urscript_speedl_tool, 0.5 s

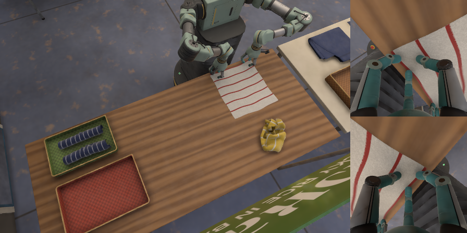R 296 1184 795, 0 100 0, -41 0 91, 38, tips 0 -27 147, 23 13 147, -23 13 147. L 524 1184 895, 0 100 0, 41 0 -91, 38, tips 0 27 146, 23 -13 147, -23 -13 146. Base. Camera 1203, 0 93 37, 100 -1 0

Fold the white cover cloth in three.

speedl(in_tool([-0.001, 0.000, 0.008, 0.00, 0.00, 0.00]), a=5) # right
rq_move(187) # right
set_thumb([0.000, 0.000, 0.000]) # right
set_index([0.000, 0.000, 0.000]) # right
set_middle([0.000, 0.000, 0.000]) # right
speedl(in_tool([0.001, 0.000, 0.010, 0.00, 0.00, 0.00]), a=5) # left
rq_move(187) # left
set_thumb([0.000, 0.000, 0.000]) # left
set_index([0.000, 0.000, 0.000]) # left
set_middle([0.000, 0.000, 0.000]) # left
set_base([0.000, 0.000, 0.000])
